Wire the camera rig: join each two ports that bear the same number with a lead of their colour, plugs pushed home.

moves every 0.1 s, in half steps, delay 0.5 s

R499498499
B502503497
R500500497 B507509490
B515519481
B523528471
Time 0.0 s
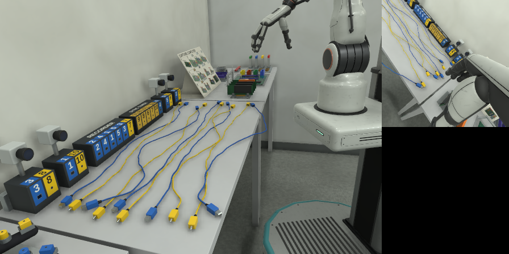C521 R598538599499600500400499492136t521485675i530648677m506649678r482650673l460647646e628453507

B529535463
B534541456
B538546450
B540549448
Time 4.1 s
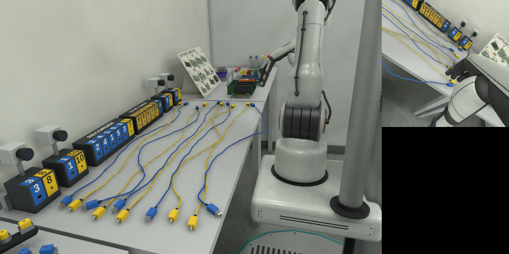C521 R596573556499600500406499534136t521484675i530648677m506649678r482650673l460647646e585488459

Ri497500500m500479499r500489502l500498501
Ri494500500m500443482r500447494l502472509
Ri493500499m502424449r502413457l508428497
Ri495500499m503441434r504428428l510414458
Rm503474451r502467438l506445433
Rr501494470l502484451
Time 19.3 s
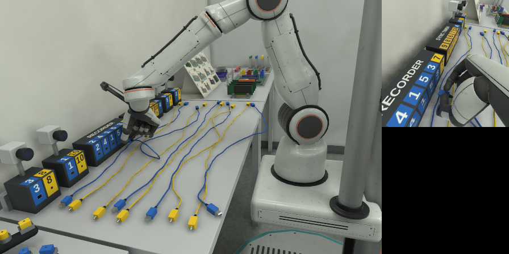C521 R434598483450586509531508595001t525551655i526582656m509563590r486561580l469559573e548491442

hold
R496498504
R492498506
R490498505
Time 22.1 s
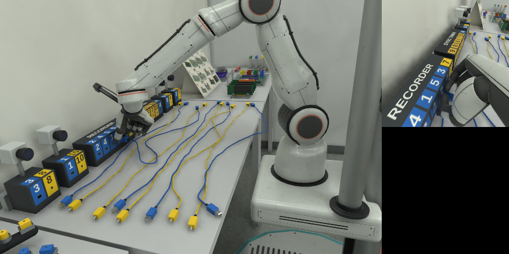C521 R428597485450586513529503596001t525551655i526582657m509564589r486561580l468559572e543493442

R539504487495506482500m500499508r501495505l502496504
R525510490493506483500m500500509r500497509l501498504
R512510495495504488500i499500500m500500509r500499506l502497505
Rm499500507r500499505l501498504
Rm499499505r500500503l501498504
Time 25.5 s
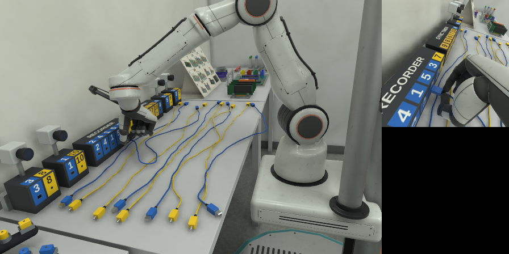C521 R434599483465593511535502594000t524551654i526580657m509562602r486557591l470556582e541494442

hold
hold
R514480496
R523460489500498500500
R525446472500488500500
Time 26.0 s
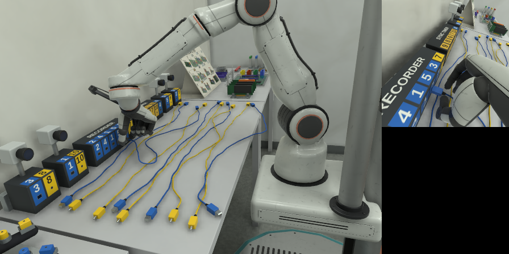C521 R434599483465593511535502594008t524545655i525588657m509562605r486557593l470555584e541494442

R519448455500478500500
R506466446500470500500
R495486442500466500500
R485496441500462500500
R483500441500462500500
R484500443500462500500
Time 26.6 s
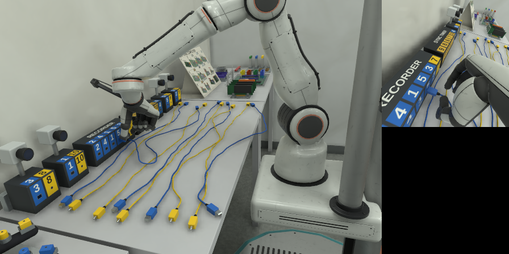C521 R438592480465593510532502595008t524546655i525588657m509562605r486557593l470555584e548491441

R484500443499464501500
R484500443499464501500
R483500441499462501500
R483500441499462501500
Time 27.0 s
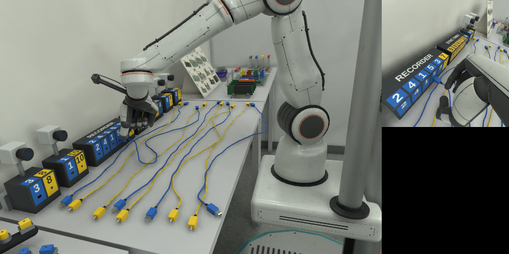C521 R437588467463593501507501600008t524546655i525588657m509562605r486557593l470555584e557489440

R483500444499462501500
R483500444499462501500
R483500444499464501500
R483500441499464501500
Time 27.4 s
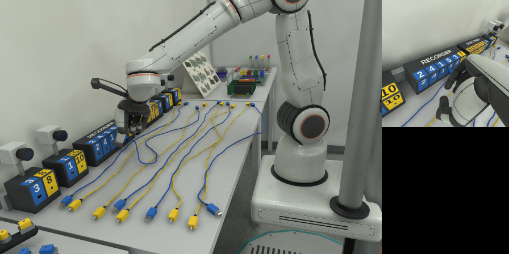C521 R433588454464593492480501598008t524546655i525588657m509562605r486557593l470555584e560488439

R480504439499462501500
R478508435499462501500
R479514430499464501500
R480524423499466501500
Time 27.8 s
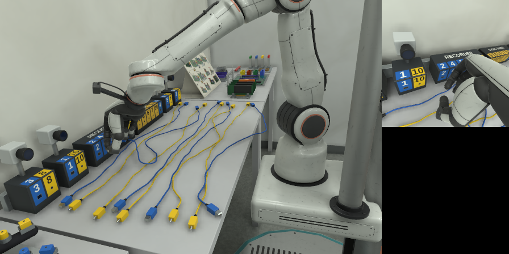C521 R429589440468593482453500588008t524546655i525588657m509562605r486557593l470555584e561488439

R482532422497468500500
R487534434497474500500
R490526451497482503500
R496514475497492503500
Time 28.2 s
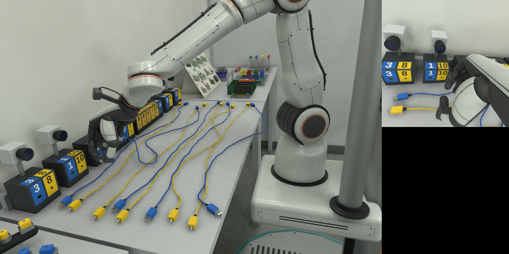C521 R425590426474593475430500572008t524546655i525588657m509562605r486557593l470555584e559488438

hold
R501498501
hold
R500500500
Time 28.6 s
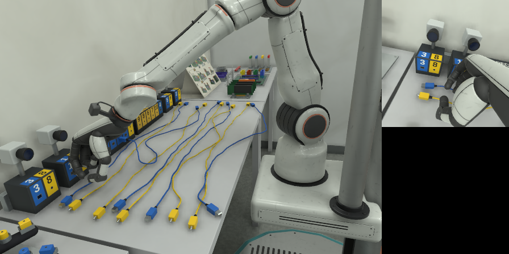C521 R421596410481593469416500554008t524546655i525588657m509562605r486557593l470555584e552490436

R492504490
R486510480
R484518475
R485522478500498500500
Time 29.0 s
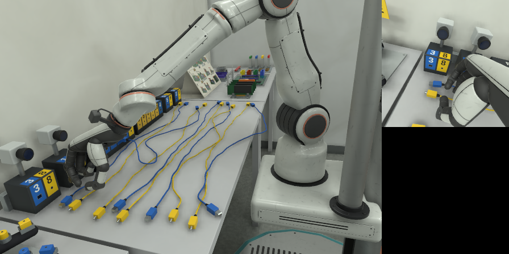C521 R421598406481593468414500551008t524546655i525588657m509562605r486557593l470555584e551490435

R491524489
R498520496
R503510500
R504502498
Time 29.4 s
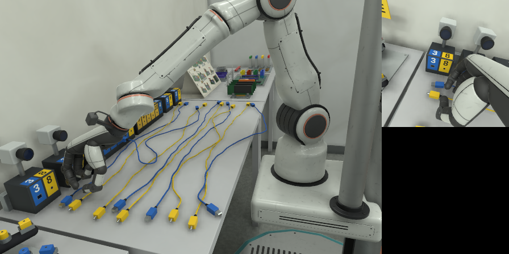C521 R419600404481593468414500551008t524546655i525588657m509562605r486557593l470555584e548491434

R507502498
R513502498i500500501
R521502495499494499500
R526502491499488499500
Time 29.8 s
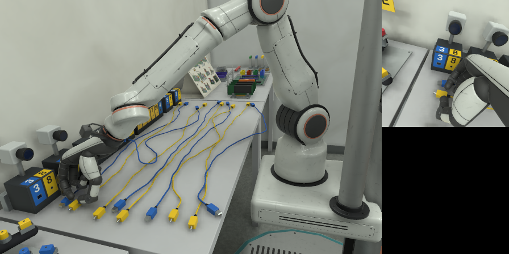C521 R416605401482593468413500550008t524546655i525588656m509562605r486557593l470555584e543493432

R521502492500482497500i500499500
R512504495498480496500
R507502498497480497500
R506502500497480497500
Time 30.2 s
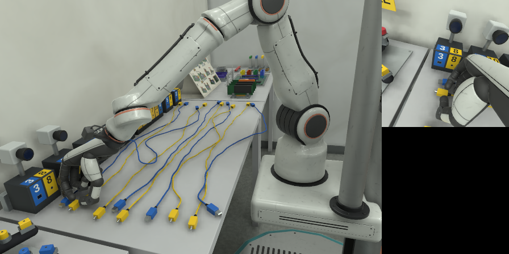C521 R417605400481593468413500550008t524545655i525588656m509562605r486557593l470555584e544493432

R506500500500480497500
R503500500500482497500
R503500500499482499500
R504500498499480499500
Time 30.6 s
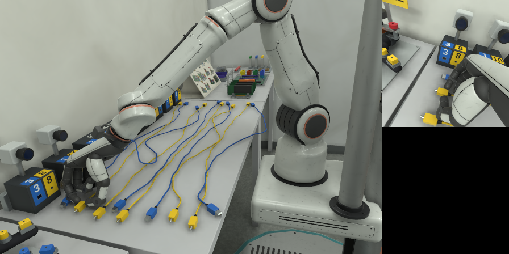C521 R422606398487593465408501540007t524546655i525587657m509562605r486557593l470555584e546492433

R506500500499478499500
R504500498497478497500
R500498500
R496498502
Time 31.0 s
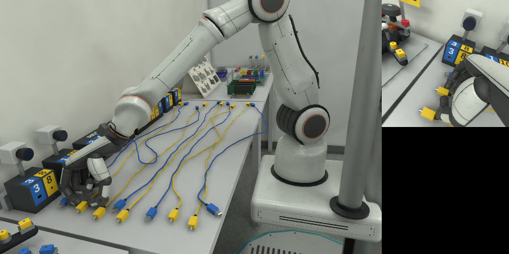C521 R423607398494593464404504526007t524546655i525587657m509562605r486557593l470555584e545492435

Ri500501500
hold
hold
R501496501t500503500i500497500
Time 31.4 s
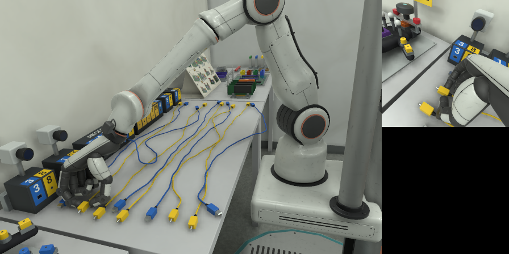C521 R423607397501593462401505511007t524546655i525587657m509562605r486557593l470555584e542493436

Rt500505500i500495500
Ri500495500
Rt500504500i500495500
Rt501500499i501498499
Rt501504497i501495497m500500497r499500497l501501498
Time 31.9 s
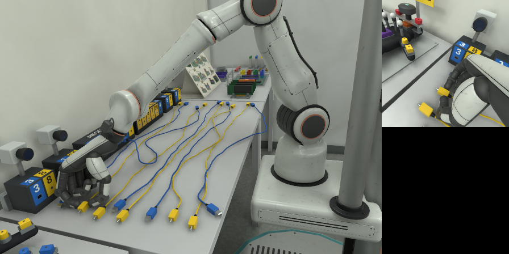C521 R423607397501592462401505509008t524546655i525588657m509562605r486557593l470555584e541494436

Rt501507495i501492495m500499495r499500496l501501496
Rt501508496i501493496r500500496
Rt501508497i502492496m500500495r500500496l501501496
Rm500500495r500501496l501501497
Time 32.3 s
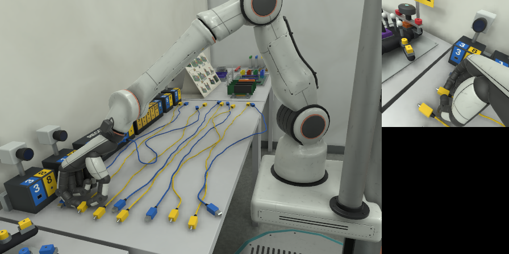C521 R423607397501592462401505509002t524550656i525584658m509562605r486557593l470555584e541494436

Rm500500496r500501496l501501497
Rm500500496r500501496l500501497
R503492503t501509497i501490496m500500496r500501496l500501497
R503472508t502510496i502489495m500500496r500501496l500501497
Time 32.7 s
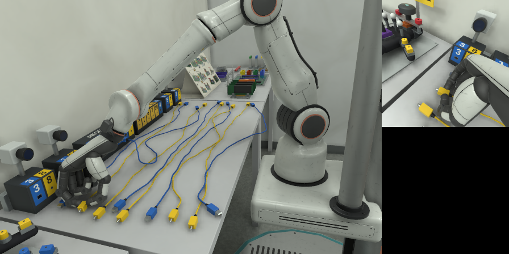C521 R423607397501592462401505509000t524550653i526582656m509561600r486557589l470556580e541494436

R504452514500502500500t502511496m500501497l500501497
R505444521501514501500t502512495i502488494m500502498r499502498
R507448525501526501500m500502498r499502498
R508460524501530499500
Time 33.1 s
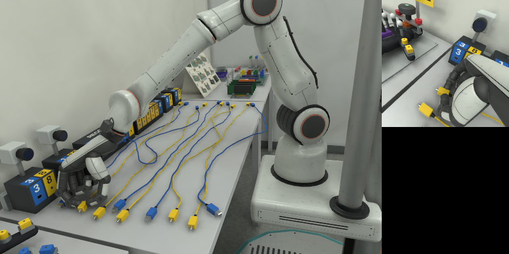C521 R423607397501592462401505509000t524551654i526582656m509561594r486558584l470558576e541494436

R507474522501530499500
R507484522503532500500
R507488522503534500500
R507490519503534500500
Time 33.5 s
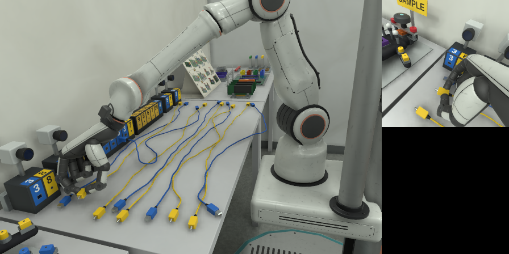C521 R423598400498593462402505517000t524551654i526582656m509563590r486560580l469559573e547491437

R507492522503534500500
R509494526501536501500
R510494533501538501500
R514496542503540500500
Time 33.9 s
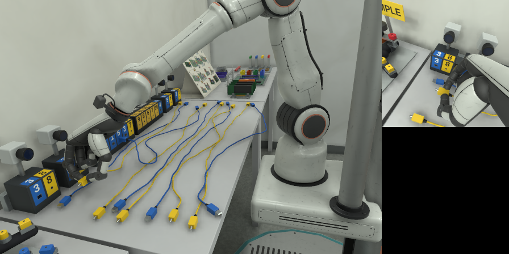C521 R424593405490593464408505539001t524551654i526582657m509563589r486560580l469559572e553489437

R519498554503540500500
R523498567503538500500
R527498581503538500500
R530500592501538499500
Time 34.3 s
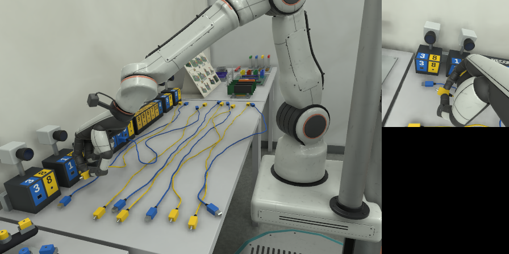C521 R425591411480593468422504562001t524551654i526582657m509563589r486560580l469559572e556489437

R535500601501536499500
R537500606503534500500
R538502607504530498500
R538504607503528497500
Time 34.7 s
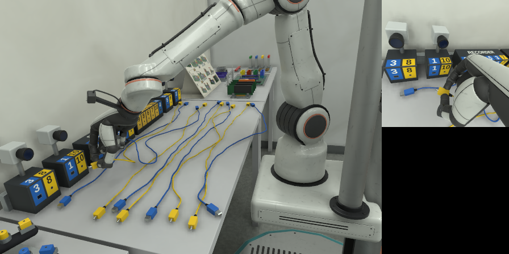C521 R428591424472593476443503582001t524551654i526582657m509563589r486560580l469559572e559488437

R538502607501526499500
R538502607503524500500
R538504607503522500500
R538502607503522500500
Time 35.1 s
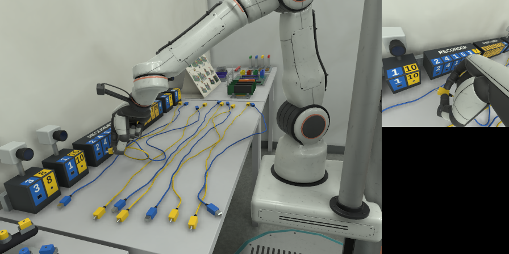C521 R435591445467593485465503594001t524551654i526582657m509563589r486560580l469559572e563487439

R538502607503522500500t503511496i502487493m500501500r500501499
R540504605504520498500
R538504604503520497500
R538504607501522499500
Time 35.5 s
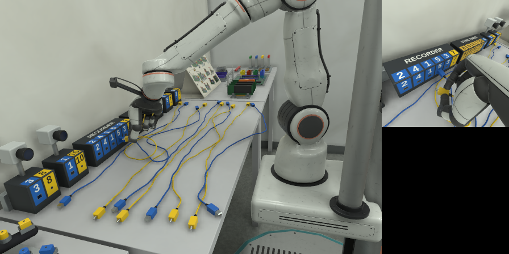C521 R442592469465593491483503598001t524551654i526582657m509563589r486560580l469559572e567487441

R538504607503522500500
R537502606503520500500
R537502606503520500500
R533506604503522500500
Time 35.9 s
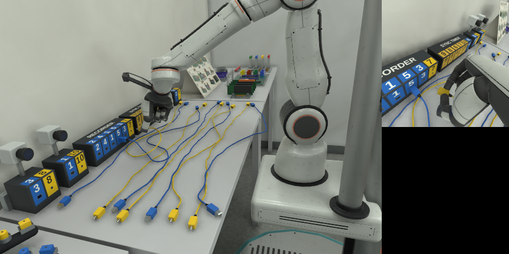C521 R450592491464593497497502600001t525550654i526582656m509564589r486561579l469559572e569487443

R510516597504524498500
R488526588504524498500
R471532560503520500500
R468528533503516500500
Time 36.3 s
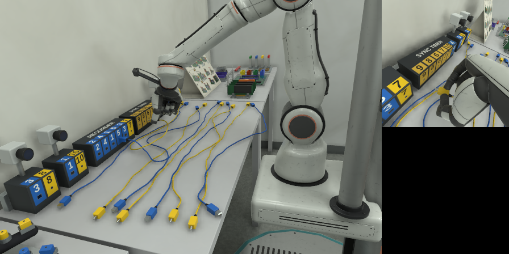C521 R457593515464593502512503599001t525550654i526582656m509564589r486561579l469559572e567487445

R478516513
R495504503
hold
hold
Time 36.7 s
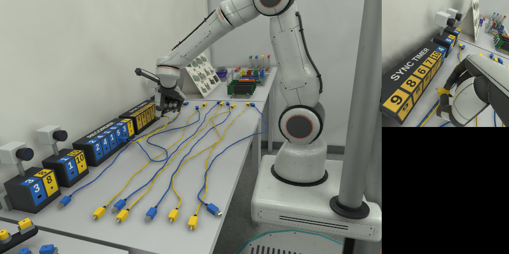C521 R458597534465593508527502596001t525550654i526582656m509564589r486561579l469559572e557489452

hold
hold
R501498499
hold
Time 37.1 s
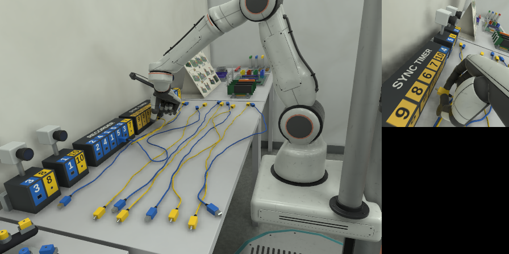C521 R454599537466593511532501595001t525550654i526582656m509564589r486561579l469559572e549492456

R501498499
R501498499
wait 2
R500498500500498500500
R497498503500492500500
R496498504499492501500
R496500504
R495498503
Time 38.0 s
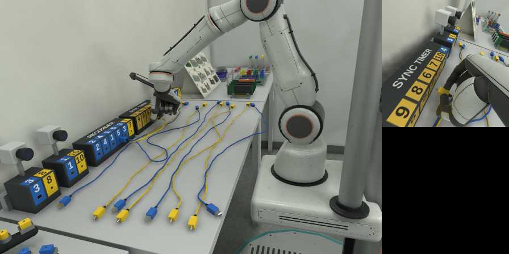C521 R454599537466593511532501595001t525550654i526582656m509564589r486561579l469559572e550492456

R493498502
R493498502
R493500502
R495498503
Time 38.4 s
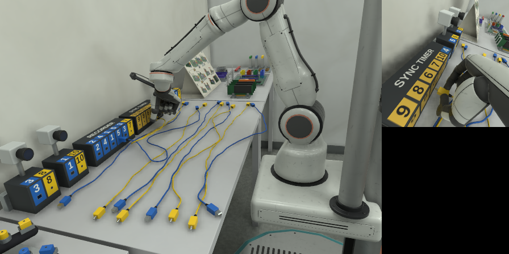C521 R453599537465593509529501596001t525550654i526582656m509564589r486561579l469559572e550492456

hold
hold
hold
R497498500501500499500t503518492i504482489r499500500
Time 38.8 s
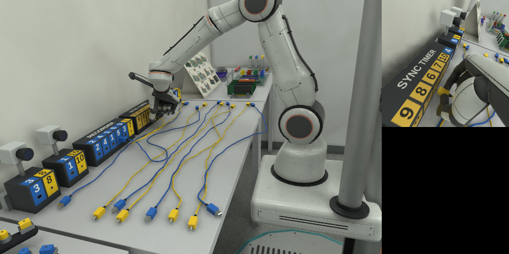C521 R452600538465593509529501596001t525550654i526582656m509564589r486561579l469559572e549492457

R494498500501502499500t503522489i505478486
R494498500t503523489i503477485
R493498499i502476485
R492500500
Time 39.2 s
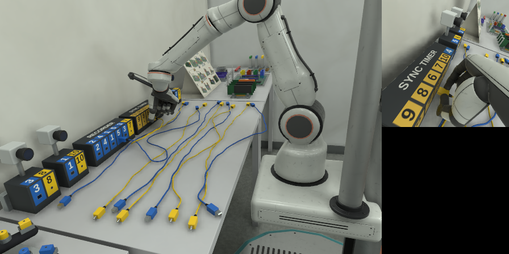C521 R451600538465593509529501596001t525550654i526582656m509564589r486561579l469559572e548492457

R489498501
R489498501
R486498501
hold
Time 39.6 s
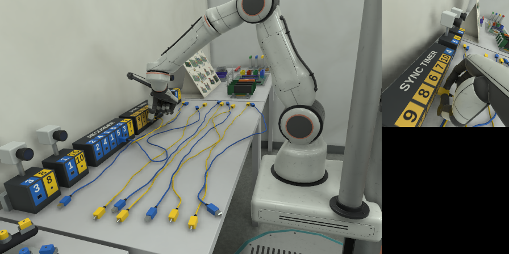C521 R450599539466593510530501595001t524551654i527582657m509564589r485561580l469559572e547493457

R487498502500498500500t504523487i504477486
hold
hold
hold
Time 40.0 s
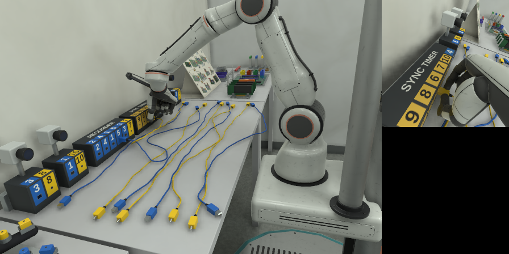C521 R450599539466593510530501595001t524551654i526582657m509564589r485561580l469559572e546493457

R494498500500500500500t502512495i501487494
R501498499t501500500i500499500l500500501
R501498499500500500500t500499500i500501500l500500501
Rt500498500i501502500l501500500
Rt500498500l501500500
Rt500497500i500502500
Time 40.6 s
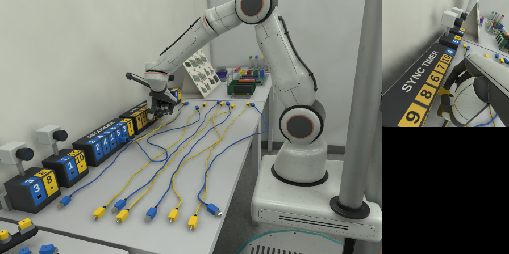C521 R449599539466593510530501595001t523551654i527582657m509564589r485561580l469559572e546493458

Ri500503499
hold
Rt501499500i499501500m500498506r500498505l500499502
Rm500499508l502496505
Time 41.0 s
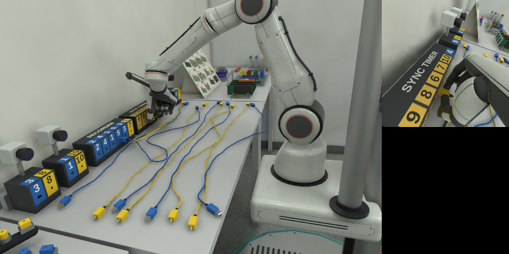C521 R449599539465593510531501595004t523549654i526584657m509564589r485561580l468559573e546493457

R504496498i499500500m500500508r501496506l500499506
R511482497t501500500m499500508r501499507l500499503
R522462496t501500500m499499507r500499506l501500502
R537446509m500498505r500501505l501500502
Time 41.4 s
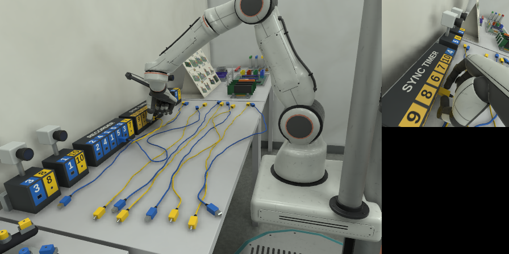C521 R449599539466593510531501595008t523547654i526587656m509564589r485561580l469559573e546493457

R550442528m500500503r500500503l501500502
R549464560500502500500m500500502r500500503l500500502
R543486584l500500502
R541502596500502500500l500500502
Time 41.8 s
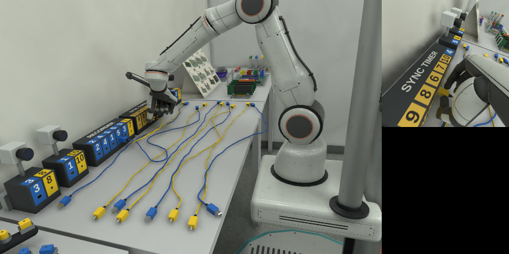C521 R450598539466593510531501595008t524546654i525588657m509563599r486557587l469557579e547493457

R538502596501502501500l501500502
R539504594
R539506597504504501500l501499502
R541514596
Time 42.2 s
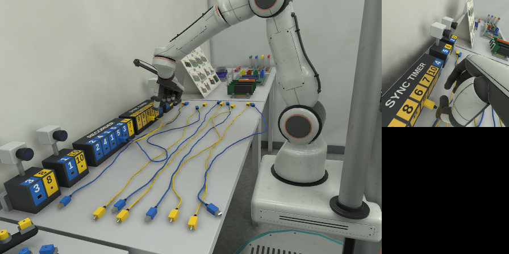C521 R459588545465593511531501595007t524546654i525588657m509562605r486557593l469556581e555490455

R542524591
R541534586
R540538576
R533538559
